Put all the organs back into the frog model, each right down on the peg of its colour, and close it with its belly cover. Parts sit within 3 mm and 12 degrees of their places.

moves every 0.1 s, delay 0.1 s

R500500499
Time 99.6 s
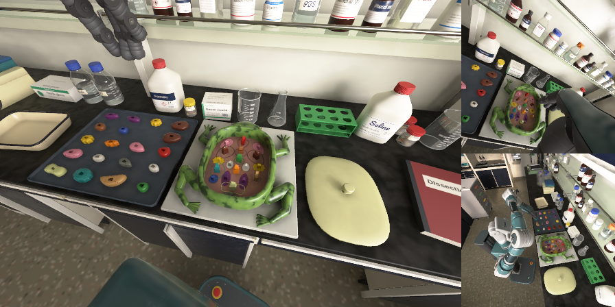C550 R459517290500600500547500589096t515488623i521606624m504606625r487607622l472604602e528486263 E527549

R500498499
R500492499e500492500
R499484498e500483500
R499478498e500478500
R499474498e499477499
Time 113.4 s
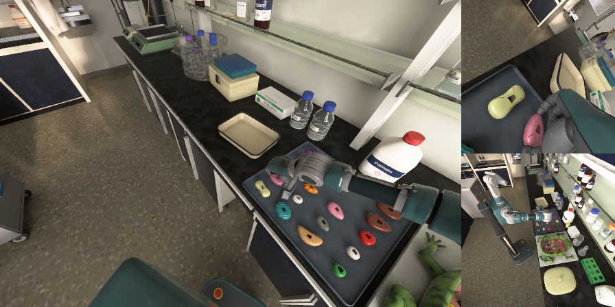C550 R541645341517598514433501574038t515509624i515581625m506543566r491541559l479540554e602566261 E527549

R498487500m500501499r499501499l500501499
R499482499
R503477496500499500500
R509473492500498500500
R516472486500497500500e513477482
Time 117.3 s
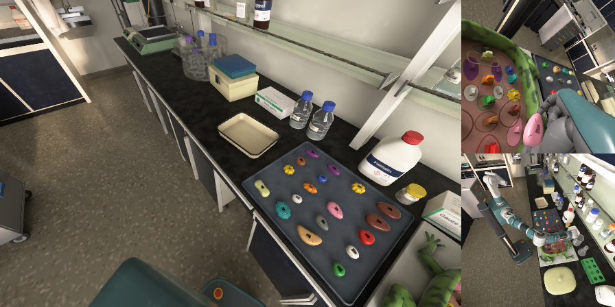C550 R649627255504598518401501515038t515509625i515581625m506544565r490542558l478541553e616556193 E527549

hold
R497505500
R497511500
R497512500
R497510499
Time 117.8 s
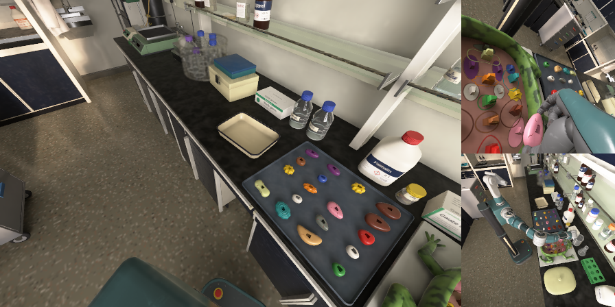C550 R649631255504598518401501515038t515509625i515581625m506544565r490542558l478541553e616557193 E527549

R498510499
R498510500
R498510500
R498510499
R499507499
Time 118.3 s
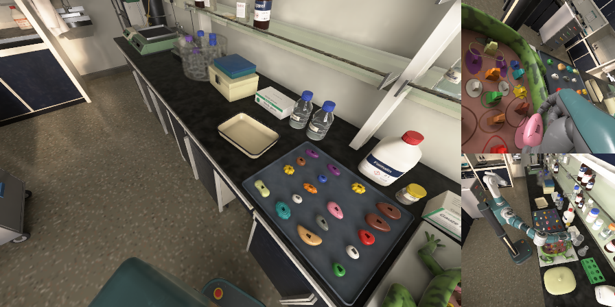C550 R649637255504598518401501515038t515509625i515581625m506544565r490542558l478541553e616559195 E527549

R499505500
R498504500
R498504500
R498504499
R498504499
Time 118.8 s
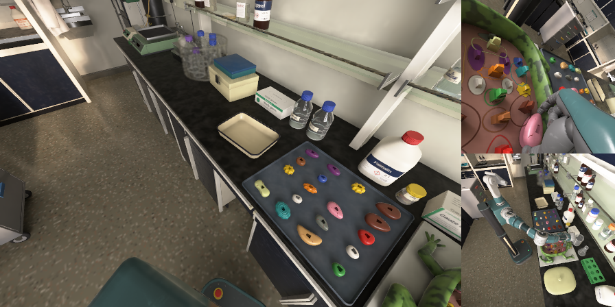C550 R649640255504598518401501515038t515509625i515581625m506544565r490542558l478541553e616560196 E527549

R499504500
R499503500
hold
hold
R498502500
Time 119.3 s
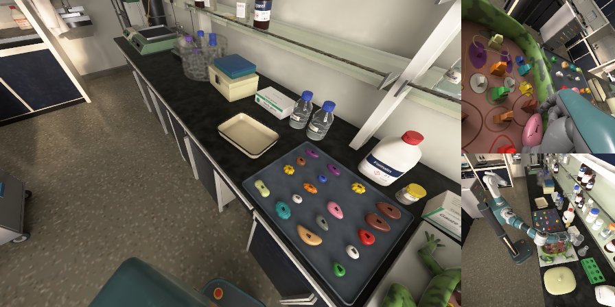C550 R649641255504598519401501515038t515509625i515581625m506544565r490541558l478541553e617560197 E527549

R498503500
R499504500
R499505500
hold
hold
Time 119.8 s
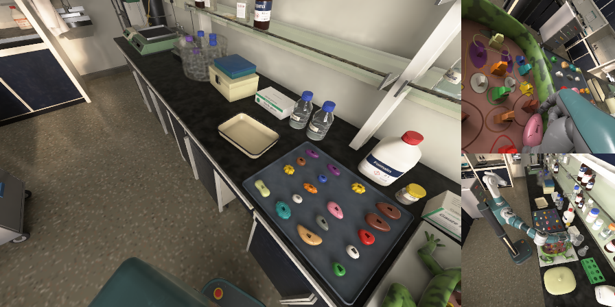C550 R649642255504598520401501515038t515509625i515581625m506544565r490541558l478541553e617561197 E527549

hold
R498501501
R498497501
R498492501
R498488501
R498489500
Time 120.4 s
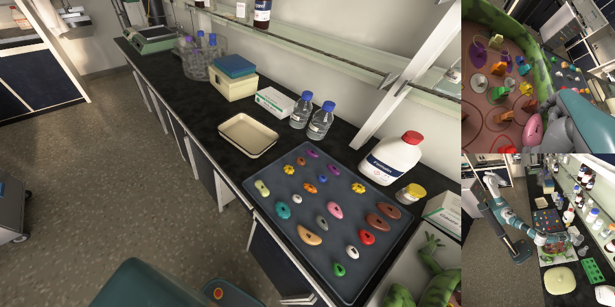C550 R649640255504598519401501515038t516509625i515581625m506544565r490541558l478541553e616560196 E527549

R498493499
R499496499
hold
hold
hold
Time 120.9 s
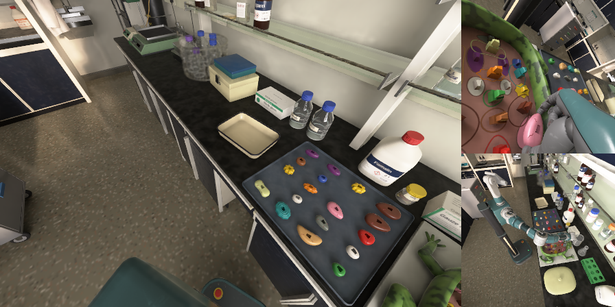C550 R649638255504598518401501515038t515509625i515581625m506544565r490541558l478541553e616559195 E527549

R498499499500501500500
R497499499500502500500
R498501499
R498503499
R498504499
R498504499
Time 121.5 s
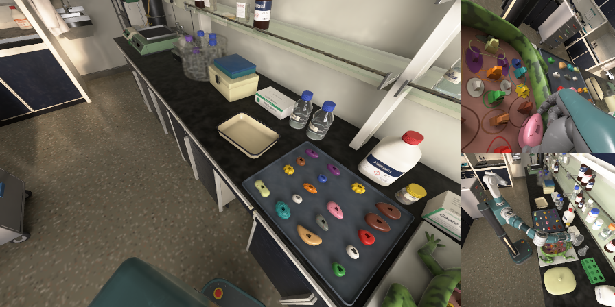C550 R649639255504598518401501517038t515509625i515581625m506544565r490541558l478541553e616560195 E527549

R499504499
R498505500
R498504500
hold
R498500499
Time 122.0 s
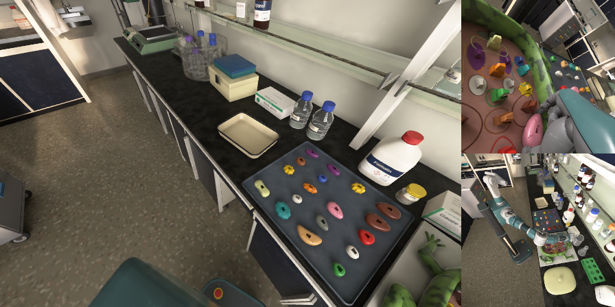C550 R649641254504598518401501517038t515509625i515580625m506544565r490541558l478541553e616560196 E527549

hold
hold
Rt500505500i501496500
Rt500502500i500499500
Rt500499500i500501500
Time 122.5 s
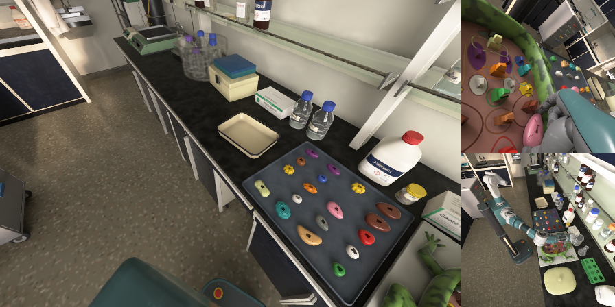C550 R649641254504598519401501517039t515508625i515580625m506544565r490541558l478541553e616560195 E527549

Rt500499500i500501500
Rt500498500i500502500
Rt500498500i500503500
Rt500495500i500506500m500500501r500500501l500500501
Rt500497500i500506500m500499505r500500502
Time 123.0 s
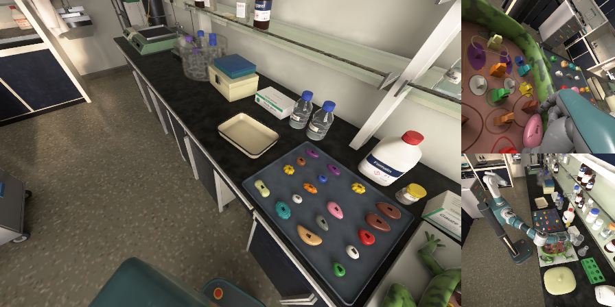C550 R648641254504598518401501517043t515506625i515584625m506544565r490541558l478541553e616560196 E527549

Rt500499500i500505500m500500506r500499503l501497503
Rm500500506r501497506l501498504
R499499500m500500504r501498507
R500495500r500500506
R501490500r499501505l500500502
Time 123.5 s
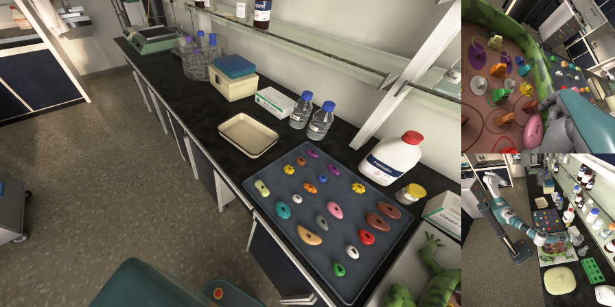C550 R649641254504598519401501517048t515504625i515589625m506544573r491538565l479539557e616560196 E527549

R500483499m500500501r499502502
R499477499r500501500
R498474499
R498474500t500499500i500501500r500500498e500492496
R496480505500502500500
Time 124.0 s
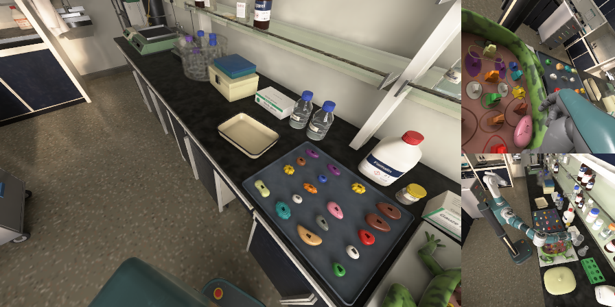C550 R649631254504598519401501517048t515504625i515590625m506544574r490540567l478539559e616557192 E527549

R493486511500503500500
R489492519499505500500
R485495528498507501500
R481497537498510501500
R477498544498512501500
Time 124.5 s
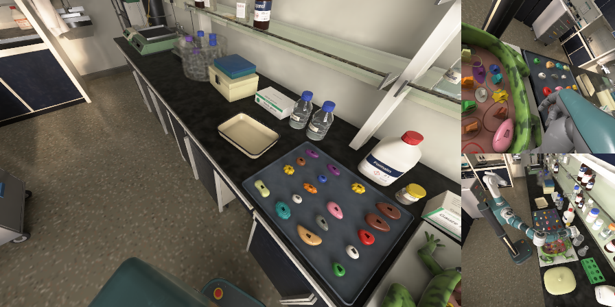C550 R644625265505599516403501526049t515503625i515590625m506544574r490540566l478539559e616556195 E527549

R474498549498513501500
R473499553498514501500e504497525
R472499554498515501500
R472498555498515502500
R472500554498514502500
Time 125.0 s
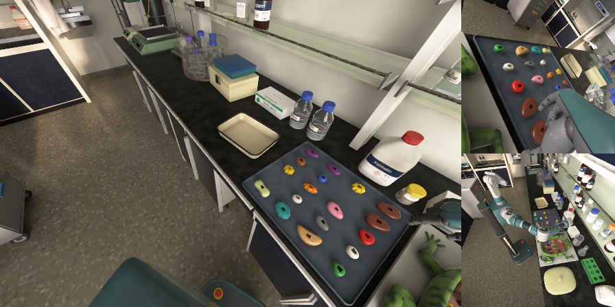C550 R631625292507599509414501550049t515503625i515590625m506544574r490540566l478539559e618556209 E527549

R473502554498514502500
R473505554498515502500e497501539
R473507554499515502500e495499543
R473509554499515502500
R473511553499514502500
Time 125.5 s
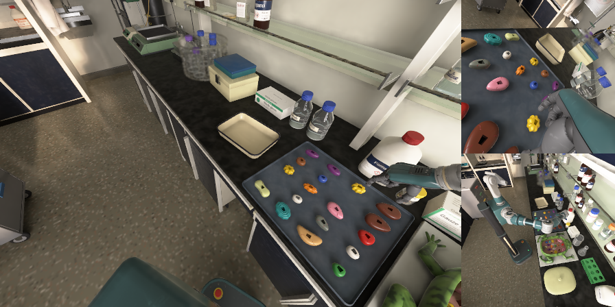C550 R617628322505600503430501572049t515503625i515590625m506544574r490540566l478539559e616556232 E527549

R475514550498514502500
R477514546499513501500
R480514539499511501500e483508537
R485512531500508501500e484507531
R489510521500506501500
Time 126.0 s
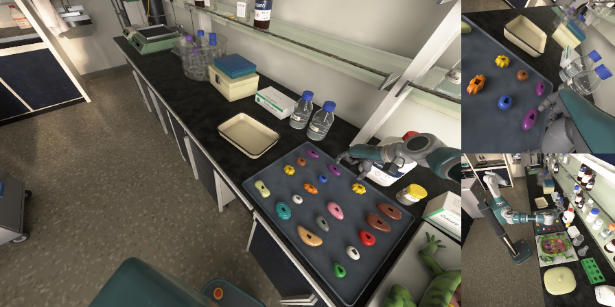C550 R604635347501600499449501586049t515503625i515590625m506544574r490540566l478539559e608560253 E527549

R492508513500504500500
R496506506
R498504501
hold
hold
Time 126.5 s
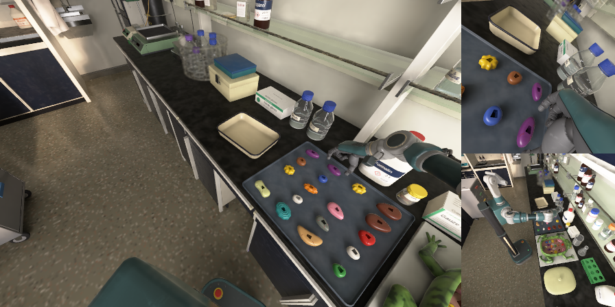C550 R602639352501600499453501588049t515503625i515590625m506544574r490540566l478539559e606562256 E527549

hold
R499503499500501500500
R500508499500502500500
R499511499
R499511499t500501500i500496500
R499509499t500503500
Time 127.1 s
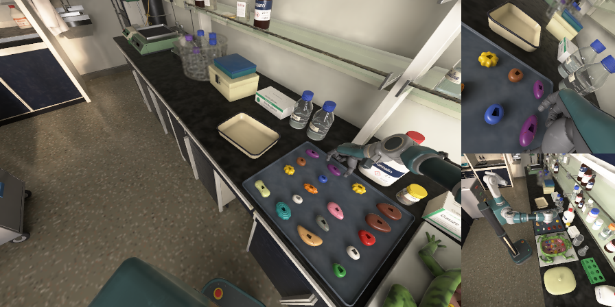C550 R602643352501600499454501589049t515503625i515590625m506544574r490540566l478539559e605564257 E527549

R499507499
Rt501503500
Ri500495500m500500499r500500499
Rt500500499i500497500m500500501r500501500
Rt500503500i500494500m500500501r500501500
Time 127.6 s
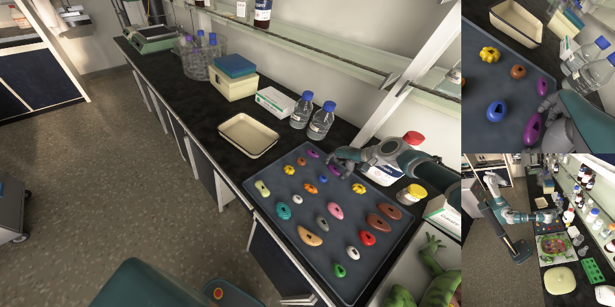C550 R602646352501600499454501589042t515507625i515584625m506544574r490540566l478539559e605566257 E527549

Rt500504500i500495500r500500501
Rt500505500i500495500
Rt500501500i500499500m500500499
Rt500505500i500495500m500500498r500500498l501500499
Rt500506500i500493500m500500497r500500497l501500497
Rt500507500m500500497r500500497
Ri501493500m500500497r500500497l500500497
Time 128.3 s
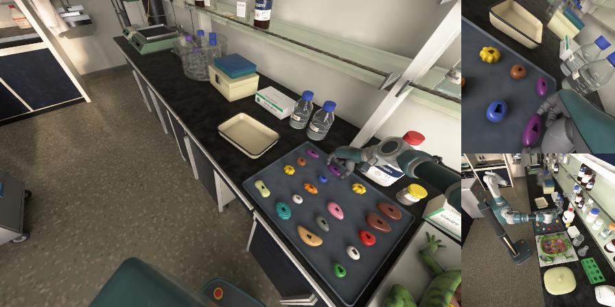C550 R602646352501600499454501589038t515509624i515580625m506544572r490540564l479539557e605566257 E527549

Rt501507500m500500497r500500497
Ri501493499m500500497r500500497l500501498
Rm500500497r500500497l500501498
R498497500
R498493500t500508500m500500497r500501498l500501499
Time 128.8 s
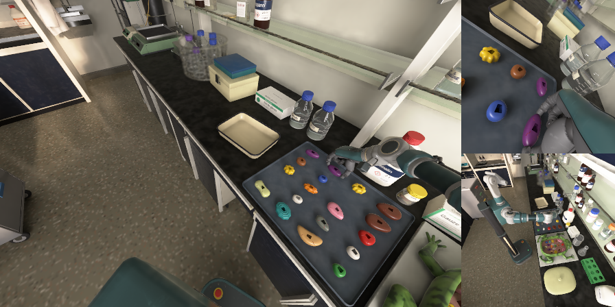C550 R602646352501600499454501589038t515509625i515579625m506544568r490540560l478540554e605566257 E527549

R498487499
R499481498e502486497
R500476493500502500500
R500473487500504500500r500501499
R502473477500507500500
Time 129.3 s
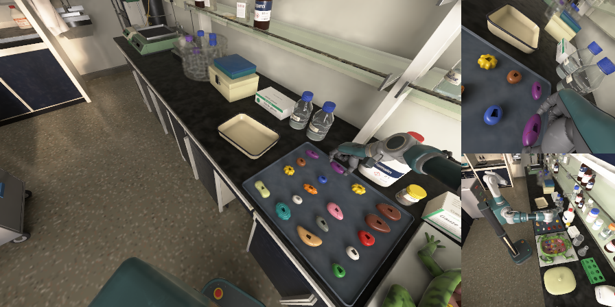C550 R603637350501600499456501590037t515509625i515579625m506544565r490541559l478541553e608558252 E527549

R505472468500510500500
R507475458500514500500
R508481449500517500500e515476448
R508488443500518501500e514492438
R508493440500519501500e511506433
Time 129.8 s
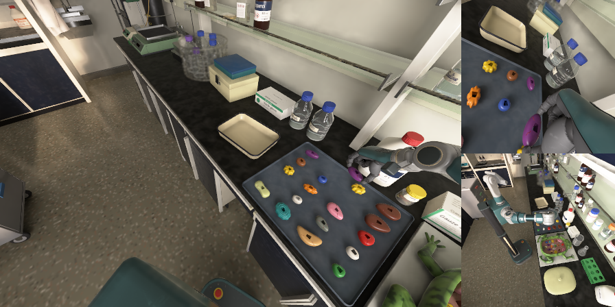C550 R607624329501600500480500598037t515509625i515579625m506544565r490542558l478541553e617544226 E527549

R509496439499520501500e506515430
R509498438499521500500e499514433
R510500438499521500500
R510499439500520500500
R511500439500520500500
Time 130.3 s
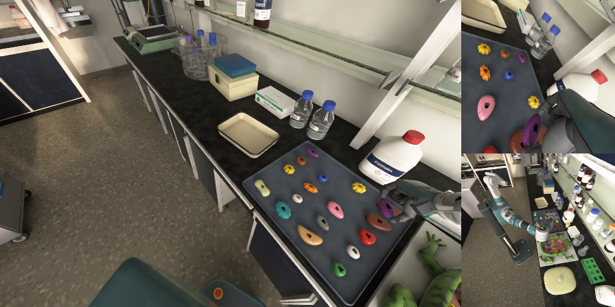C550 R613622296500600500518500598037t515509625i515579625m506544565r490542558l478541553e615552188 E527549

R511500439499520500500e475517438
R511500438499520500500e469517441
R510501439499521500500e463519442
R510501438499521501500
R511500439500520500500
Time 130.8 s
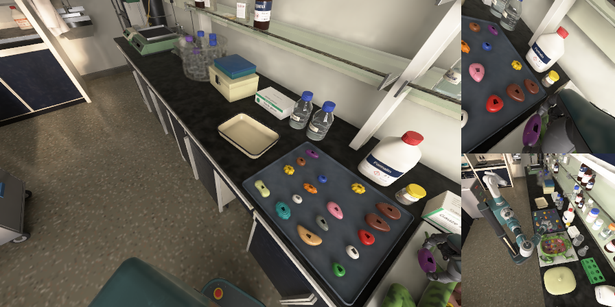C550 R619623262500600501554499584037t515509625i515579625m506544565r490542558l478541553e597563157 E527549

R510502442500519500500
R509503447499517500500e456510466
R508504456499514500500e463509476
R507505466499512500500e472505483
R504506476499509500500e480502488
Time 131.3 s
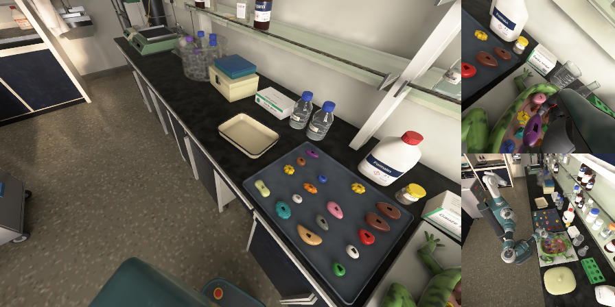C550 R625625234500600501578499563037t515509625i515579625m506544565r490542558l478541553e575568140 E527549

R502506485500505500500e487501493
R501505493500502500500e494501497
hold
R500501501
hold
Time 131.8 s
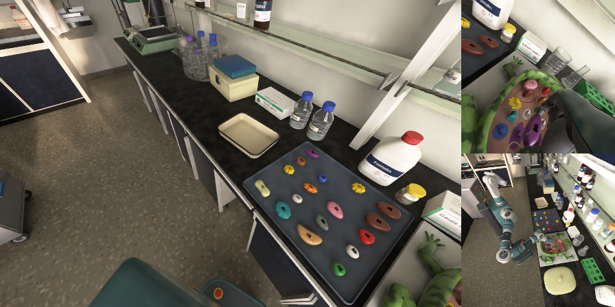C550 R626627228500600501582499557037t515509625i515579625m506544565r490542558l478541553e571569138 E527549

hold
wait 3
R500500502
hold
hold
hold
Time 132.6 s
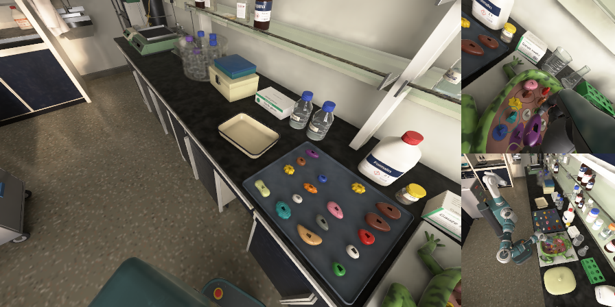C550 R626627228500600501582499557037t515509625i515579625m506544565r490542558l478541553e572569138 E527549

R498505501500501500500
R498511501
R498513501
R498511501
R499510501500501500500
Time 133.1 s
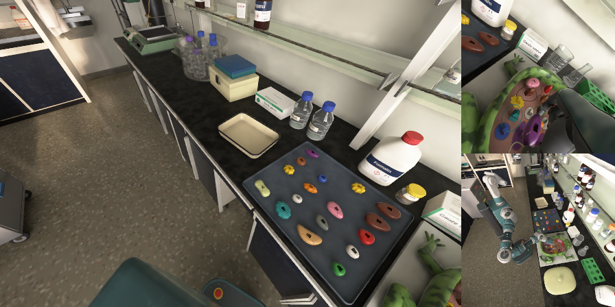C550 R626631228500600501583499556037t515509625i515579625m506544565r490542558l478541553e572570139 E527549

R499510500
R499510500
R499510501e500505501
R499508501e500506502
R500506501
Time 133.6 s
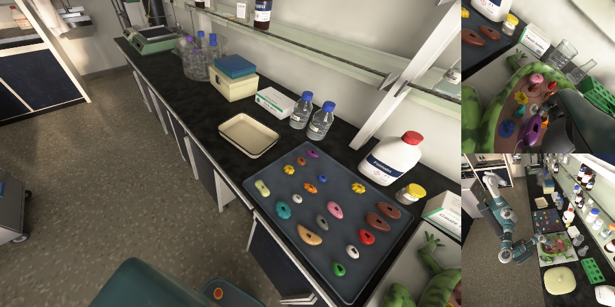C550 R626637228500600501583500556037t515509625i515579625m506544565r490542558l478541553e573572139 E527549

R499505501
R499504501
R499505500
R500505500
R500505501
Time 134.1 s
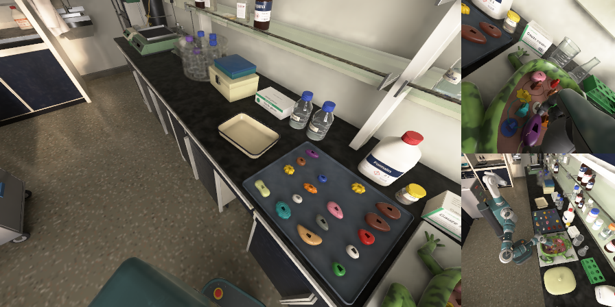C550 R626640228500600501583500556037t515509625i515579625m506544565r490542558l478541553e573573140 E527549

R499503501
R499501501
hold
hold
R499500501t500504500i500497500
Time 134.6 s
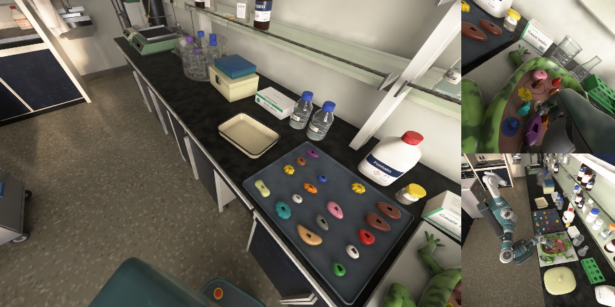C550 R626641228500600501583500556038t515509625i515579625m506544565r490542558l478541553e573573140 E527549

Rt500501500i500500501
Rt500499500i500501500
Rt500498500i500501500
Rt500498500i500502499
Rt500497500i500503500
Rt500496500i500507500m500500503r500500502l500500502
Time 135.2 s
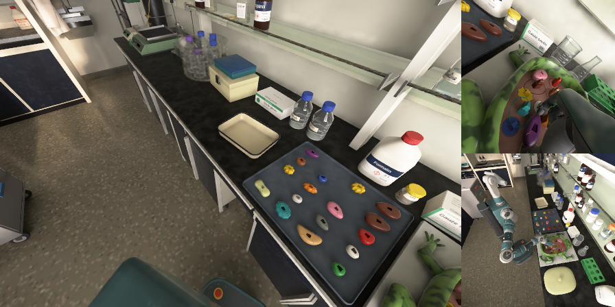C550 R626641228500600501583500556041t515506625i515582625m506544565r490542558l478541553e573573140 E527549

Rt500498500m500500506l500500503
Rt501500500m500500506r500497504l501498505
Rt500501500i500504500m500500505r500497504l501498503
R499498500i500505500m500500503l501499503
R498493500m500500502r500500502l500500502
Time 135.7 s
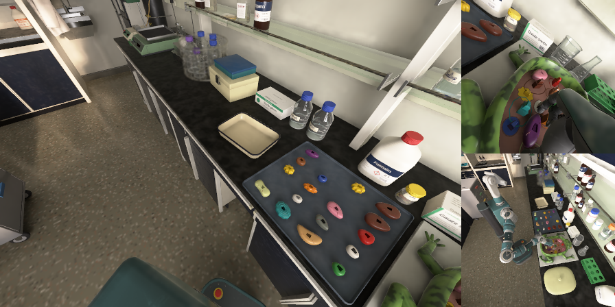C550 R626641228500600501583500556045t515504625i515586626m506544572r490539563l479539558e573573140 E527549

R497487500i500505500
R498481500i500501500m500500501r500501501
R499476500i500499500r500501501e497494497
R499474500i500498500r500501501e496496497
R499477504t500504500i500496500r500501502
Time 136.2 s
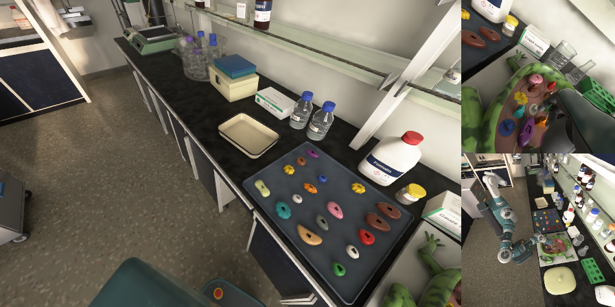C550 R625632228500600501583499556047t515505625i515590626m506544574r490540565l479539559e571570138 E527549

R499484509499500499500t500510500i500491500
R498491517499501499500t500501500i500499500r500500501
R497495526499502499500t500505500i500495500m500500498r500500498l500500498
R497498536498503499500t500501500m501500500r499500500l501500500
R496499545497503499500m500500501
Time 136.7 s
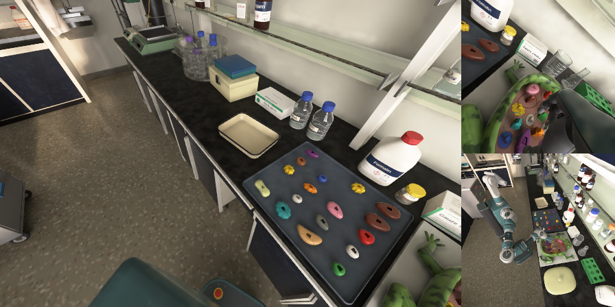C550 R625625236502600500584499554038t515511625i515583626m506544573r490540565l479539559e583569145 E527549

R496499551497504499500t500503500i500497500m500500501r500500501l500500501
R496499555497504498500t500501500i500497500e560468564
R494500559497504498500t501506499i501493499m500500497r500500497l500500498
R492501560497504499500t500499500i500499500m499500500r500499500l501500500
R494499559497504498500t500501500m500500501r500500501l500500501
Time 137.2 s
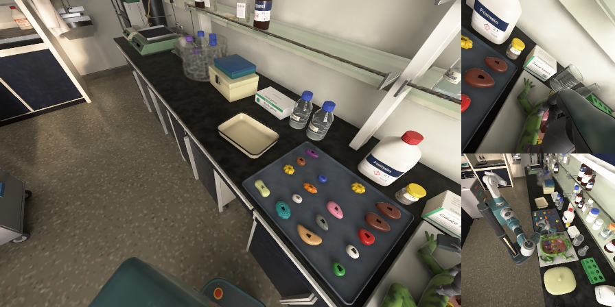C550 R622625265504600494588499547029t515515624i516576625m506544573r490540565l479539559e612555180 E527549

R494499558496504498500t500499500l500500501e522480579
R494500558497504499500e512484578
R494501559497504499500e504487575
R494504558497504498500
R494506558497505498500
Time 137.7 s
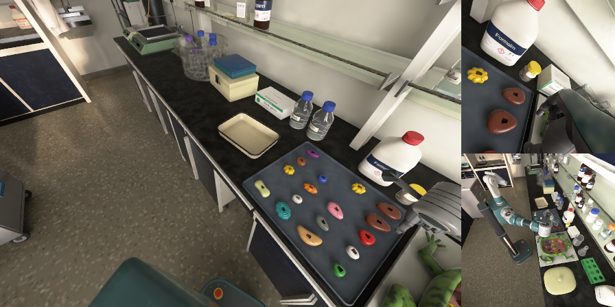C550 R620626297506599487592500540031t515515624i515578626m506544575r490540566l479539560e618547222 E527549

R494511555497504498500
R494514552497504498500
R495515546498503499500e480510552
R496515538499502499500
R497514528499502499500
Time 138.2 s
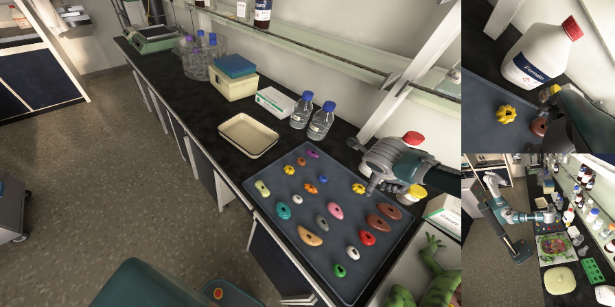C550 R618633324507598480594500533031t515515624i515578626m506544575r490540566l479539560e608552252 E527549

R497513518
R498508510500501499500
R499505503
R499503500
hold
